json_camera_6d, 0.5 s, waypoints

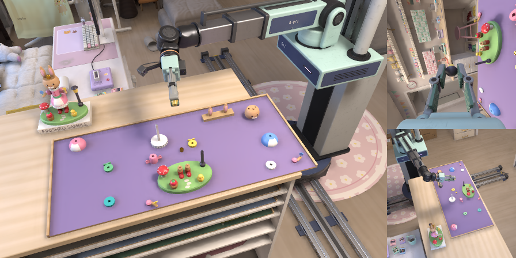R -58 -91 940, 12 89 -44, 4 44 90, 24. Base. Camera 1669, -4 -70 -71
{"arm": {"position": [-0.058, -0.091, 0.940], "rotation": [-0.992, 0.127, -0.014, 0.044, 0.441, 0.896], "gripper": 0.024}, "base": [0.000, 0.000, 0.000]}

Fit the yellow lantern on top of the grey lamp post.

{"arm": {"position": [-0.005, -0.018, 0.923], "rotation": [-0.983, 0.015, 0.186, 0.166, -0.379, 0.910], "gripper": 0.000}, "base": [0.000, 0.000, 0.000]}
